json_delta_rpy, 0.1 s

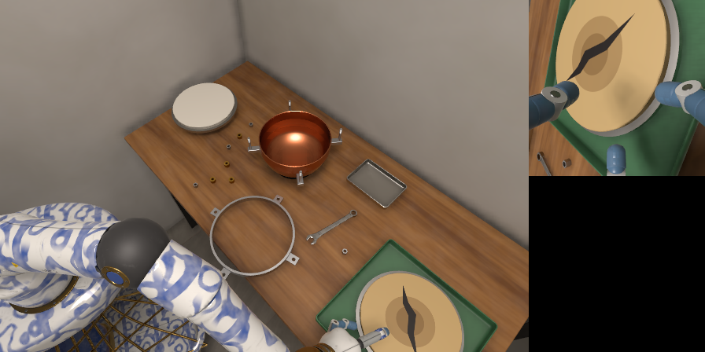R 677 -353 843, 74 4 -67, -67 -1 -74, 70, tips 0 -43 147, 37 22 146, -37 21 147. Base. Camera 488 -382 1642, 13 54 -83, 94 -34 -7

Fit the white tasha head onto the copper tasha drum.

{"arm": {"position": {"x": -0.1, "y": 2.1, "z": 0.8}, "grip": 0.46, "thumb": {"thumb_x": 0.0, "thumb_y": 2.9, "thumb_z": 0.0}, "index": {"index_x": -2.5, "index_y": -1.6, "index_z": 0.1}, "middle": {"middle_x": 2.6, "middle_y": -1.6, "middle_z": 0.1}}}
